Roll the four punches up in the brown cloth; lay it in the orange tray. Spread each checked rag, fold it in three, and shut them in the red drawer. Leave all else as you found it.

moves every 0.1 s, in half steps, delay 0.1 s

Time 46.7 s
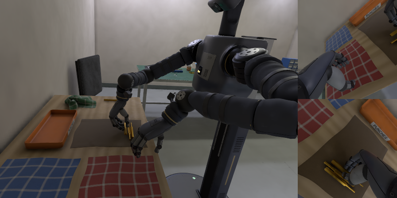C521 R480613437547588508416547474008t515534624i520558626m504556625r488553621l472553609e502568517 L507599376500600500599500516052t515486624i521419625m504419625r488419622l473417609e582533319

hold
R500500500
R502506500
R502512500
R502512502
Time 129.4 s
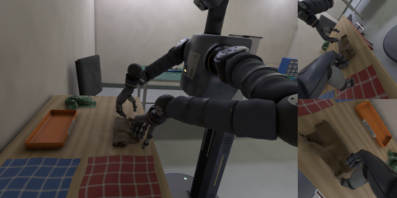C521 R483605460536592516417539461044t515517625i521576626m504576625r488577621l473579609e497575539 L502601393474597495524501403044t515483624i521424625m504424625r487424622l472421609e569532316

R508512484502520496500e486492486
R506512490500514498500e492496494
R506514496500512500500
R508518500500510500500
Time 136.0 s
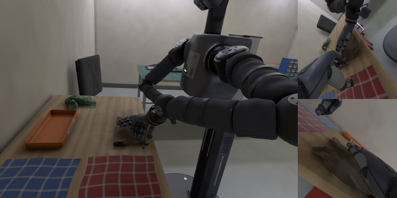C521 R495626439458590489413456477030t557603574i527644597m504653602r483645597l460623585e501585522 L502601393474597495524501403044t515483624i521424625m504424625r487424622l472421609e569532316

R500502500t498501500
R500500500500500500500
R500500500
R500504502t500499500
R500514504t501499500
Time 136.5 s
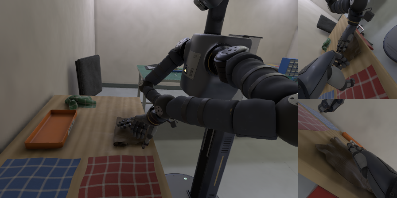C521 R494627438456589489414454478029t556604574i527644597m504653602r483645597l460623585e502585522 L502601393474597495524501403044t515483624i521424625m504424625r487424622l472421609e569532316

R500520504t500500501
R500518502
R498514502t499501500
R498510500
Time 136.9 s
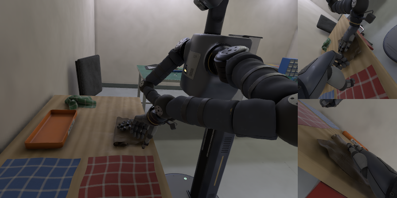C521 R494631439456589489414454478030t556603575i527644597m504653602r483645597l460623585e503586522 L502601393474597495524501403044t515483624i521424625m504424625r487424622l472421609e569532316

R500508500
R500504500t501500500
hold
Rt499500500i500499501
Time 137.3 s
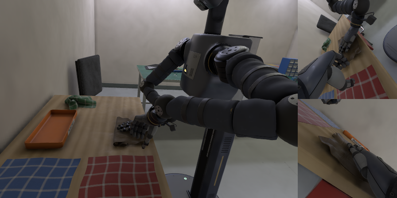C521 R494632439456589489414454478030t556604574i527644596m504654601r483646597l460623585e504587522 L502601393474597495524501403044t515483624i521424625m504424625r487424622l472421609e569532316

Rt497501500m500499501r499499501
R494502500i500498501
R486502498t496501500m500499502r499499502
R480502498t501500500
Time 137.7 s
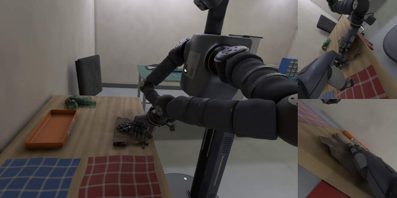C521 R493632439455589489414454478029t554605574i527644596m504654601r482645597l460623585e504586522 L502601393474597495524501403044t515483624i521424625m504424625r487424622l472421609e569532316

R478502497i500498502r500498502
R478502497r500499500e488490498
R478502497
R478502495i501499502r501498502
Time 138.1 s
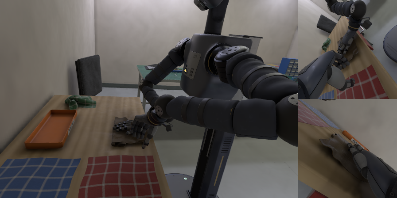C521 R489632438455589489414454478029t555604574i526643596m504654602r482645596l460623585e502585523 L502601393474597495524501403044t515483624i521424625m504424625r487424622l472421609e569532316

R478502497
R478502497
R478502497i500498503m500499501
R478500495m500500499
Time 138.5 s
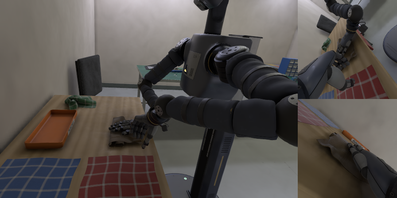C521 R484632437456589489414454478029t555604574i527643597m504653603r483644598l460623585e500584523 L502601393474597495524501403044t515483624i521424625m504424625r487424622l472421609e569532316

R478500495r500501500
R478500497i500499501r500501499
R478500497i500500499e488490498
R482500498i500501498r500501498
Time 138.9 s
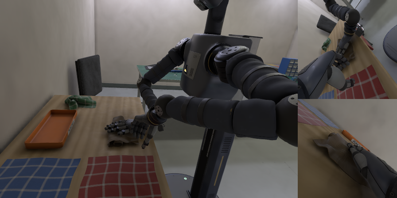C521 R479632437456589489414454478028t556604574i527642599m504653602r483644599l460623585e499582523 L502601393474597495524501403044t515483624i521424625m504424625r487424622l472421609e569532316

Rt500499501r499502497
hold
hold
hold
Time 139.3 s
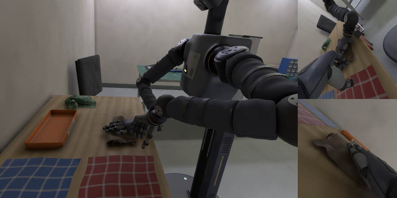C521 R478632436456589489414454478029t555604575i527643597m504653602r482643601l460623585e498581523 L502601393474597495524501403044t515483624i521424625m504424625r487424622l472421609e569532316

Rr500503497
hold
Rr500503496
R500502500t501500500r500502497
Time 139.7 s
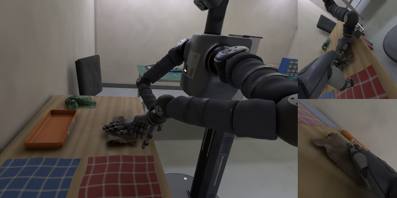C521 R478632436456589489414454478029t555604575i527643597m504653602r482645598l460623585e498581523 L502601393474597495524501403044t515483624i521424625m504424625r487424622l472421609e569532316

R492502498r500500499
R482502498r500499501
R474502495r500499501
R472502495
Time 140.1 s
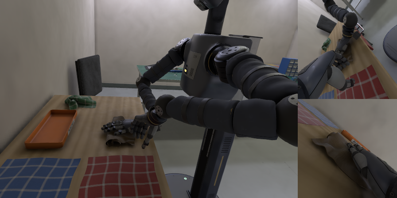C521 R476632436456589488414454478029t556604574i527643597m504653602r482645597l460623585e497581523 L502601393474597495524501403044t515483624i521424625m504424625r487424622l472421609e569532316

R472502495
R472502497t500500501
R472502497e488490496
R472502497e488488494
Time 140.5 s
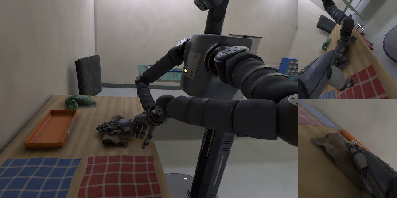C521 R470632435456589488414454478029t557604574i527643597m504653602r482645597l460623585e496580523 L502601393474597495524501403044t515483624i521424625m504424625r487424622l472421609e569532316

R472502495t496501501
R472502495t495501501
R472504495
R472504495t501499501
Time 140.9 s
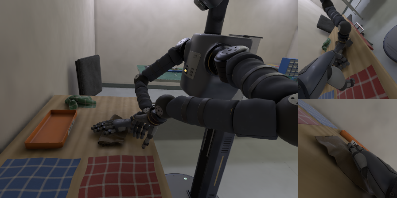C521 R464632434456589488414454478028t554605574i527643597m504653602r482645597l460623585e494578522 L502601393474597495524501403044t515483624i521424625m504424625r487424622l472421609e569532316

R472504495t503498501
R472504497t504498501
R472506497t504498501
R472506495e490492490
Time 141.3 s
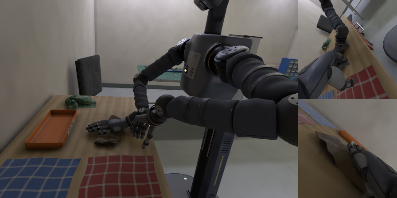C521 R458632433456589488414454478029t554604575i527643597m504653602r482645597l460623585e493576522 L502601393474597495524501403044t515483624i521424625m504424625r487424622l472421609e569532316

R474506495e490492490
R474506495e492494492
R480506498
hold
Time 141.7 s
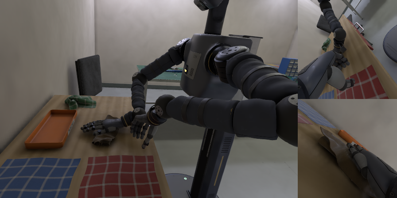C521 R452632432456589488414454478030t557604575i527643597m504653602r482645597l460623585e491575520 L502601393474597495524501403044t515483624i521424625m504424625r487424622l472421609e569532316

hold
hold
Rt500499500
Rt499500500
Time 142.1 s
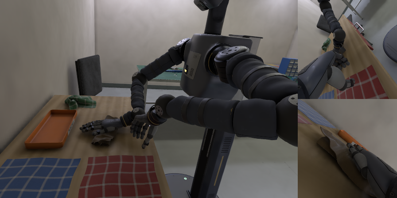C521 R452632432456589488414454478030t557603575i527643597m504653602r482645597l460623585e491575520 L502601393474597495524501403044t515483624i521424625m504424625r487424622l472421609e569532316

R500498500
R502484500
R502472500
R506468502
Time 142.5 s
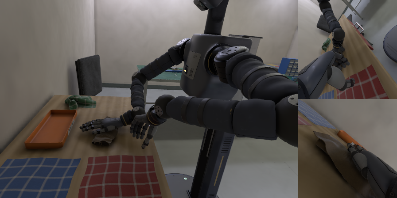C521 R452630432456589488414455478030t556604574i527643597m504653602r482645597l460623585e490574520 L502601393475597495524501403044t515483624i521424625m504424625r487424622l472421609e569532316

R518472506
R536474513e500496514
R553478521e506500518
R569482530e511506524
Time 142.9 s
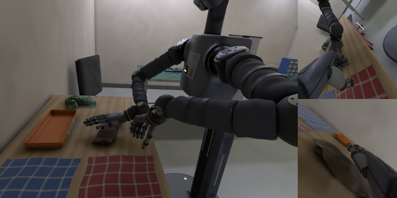C521 R456625434456589489414455478030t556603574i527643597m504653602r482645597l460623585e490573523 L502601393474597495524501403044t515483624i521424625m504424625r487424622l472421609e569532316

R577488532e517512522
R575492530e520516518
R571498526e520518512
R567502524e520520510
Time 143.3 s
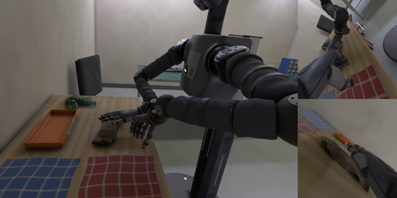C521 R472621440456589489414454478030t556603574i527643597m504653602r482645597l460623585e493575528 L502601393474597495524501403044t515483624i521424625m504424625r487424622l472421609e569532316

R567506524e522520509
R567510524e524522507
R552510519e520518504
R524504509e510508502
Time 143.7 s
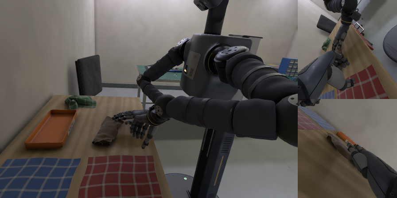C521 R487622445456589488414454478030t556603574i527643597m504653602r482645597l460623585e498580530 L502601393474597495524501403044t515483624i521424625m504424625r487424622l472421609e569532316

hold
R500500500
hold
R490506496500504500500
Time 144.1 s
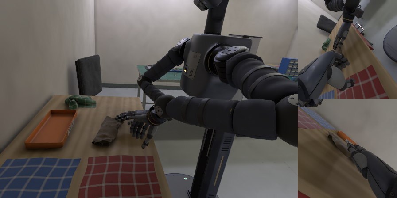C521 R490623446456589489414454478030t556603574i527643597m504653602r482645597l460623585e499581530 L502601393474597495524501403044t515483624i521424625m504424625r487424622l472421609e569532316

R470516487500510500500
R460522483500514500500
R460522485500514500500e499506474
R468518487500512500500e497504478
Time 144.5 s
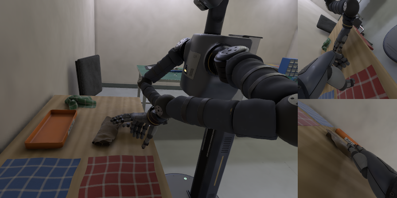C521 R484627444455589492412454485030t556603574i527643597m504653602r482645597l460623585e500582527 L502601393475597495524501403044t515483624i521424625m504424625r487424622l472421609e569532316

R476516491500508500500
R486516496500504500500
R490516498500502500500
R492514498500502500500
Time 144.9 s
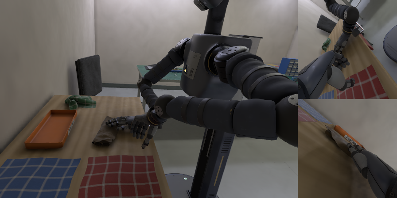C521 R479630443455589495412455489030t556603574i527643597m504653602r482645597l460623585e500583524 L502601393474597495524501403044t515483624i521424625m504424625r487424622l472421609e569532316

R492510498
R492506498
R488504500
R482502500m500499502
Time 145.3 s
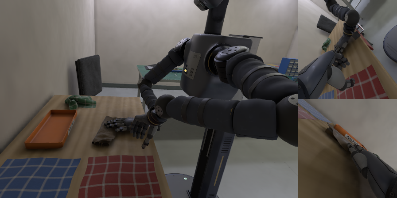C521 R477632442454589495412454490030t556603574i527643596m504654601r482645597l460623585e500583523 L502601393474597495524501403044t515483624i521424625m504424625r487424622l472421609e569532316

R478502499500498500500
R476502499
R474502499500498498500m500499502r501499502e486486506
R474502501500496498500r500499501
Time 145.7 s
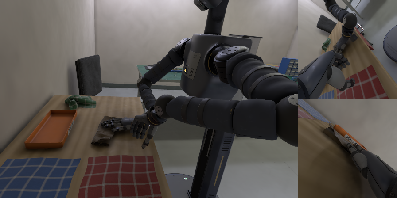C521 R472632442454589495412454489030t556603574i527644596m504654602r482645597l460623585e499582524 L502601393474597495524501403044t515483624i521424625m504424625r487424622l472421609e569532316

R472502501i500499502
R472502499500496498500m500500499
R472502499
R474502499500496500500i499499502m500501498r500501500
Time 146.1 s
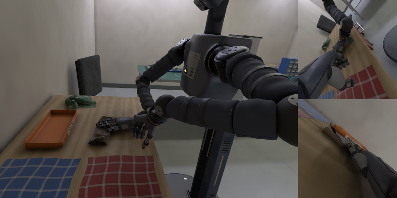C521 R466632442455589493412454487030t556604574i527644597m504653603r482644598l460623585e496580525 L502601393474597495524501403044t515483624i521424625m504424625r487424622l472421609e569532316

R474502499m500501498
R474504499500498498500t499500501m500501498e488488502
R474504499500498498500i500500499
R476504499502498498500m500502496
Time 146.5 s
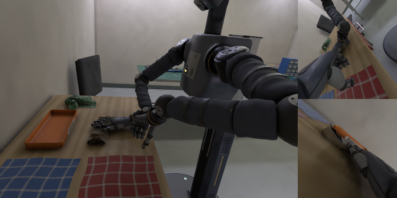C521 R461632441454588491413453485028t556604574i526643598m504652604r482645598l460623585e495578526 L502601393474597495524501403044t515483624i521424625m504424625r487424622l472421609e569532316

R476504501502498498500i501500499m500503494
R474504501502498498500i501500500m500503496
R474506501502498498500i501500499
R474506499500496498500
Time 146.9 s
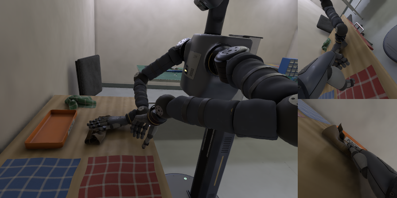C521 R457632441454589491413453483027t556604573i526641600m504652604r482645598l460623585e493576526 L502601393474597495524501403044t515483624i521424625m504424625r487424622l472421609e569532316

R474506499i500501497
R480504500502498498500t499499502i501505492m500503497
Ri501505491
Ri501505492m500503496
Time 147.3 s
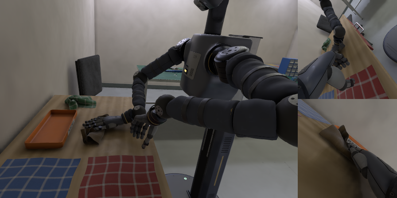C521 R452632441455589490413454481028t555604574i527642600m504653604r482645598l460623585e492574527 L502601393474597495524501403044t515483624i521424625m504424625r487424622l472421609e569532316

Ri500500498m500502497
Ri500499502m500500499
Rm500499501
hold
